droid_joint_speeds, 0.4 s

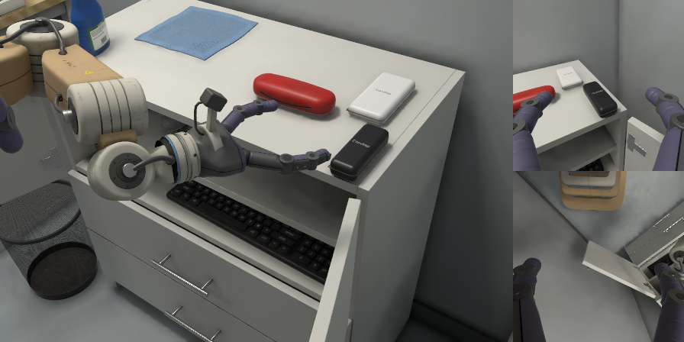R joints 158 -19 -126 50 50 105 -165, 278 55 1127, 0 0 -100, 0 100 0, 126, tips 0 -74 146, 0 74 147. L joints 73 57 -74 128 -58 -93 -129, 529 377 913, 92 36 -15, 35 -93 -4, 108, tips 0 62 146, 0 -62 147. Torso joints 341. Camera 410 -196 1340, 9 76 -65, 99 -16 -5

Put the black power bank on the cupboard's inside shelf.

[0.00, 0.00, 0.00, 0.00, 0.00, 0.00, 0.00, 0.00, 0.000, 0.000, 0.000, 0.000, 0.000, 0.000, -0.52, -0.32, 0.54, -0.38, 0.81, -0.29, -0.91, 0.33, 0.000, -0.019, 0.000, 0.000, 0.027, 0.000, 0.000]
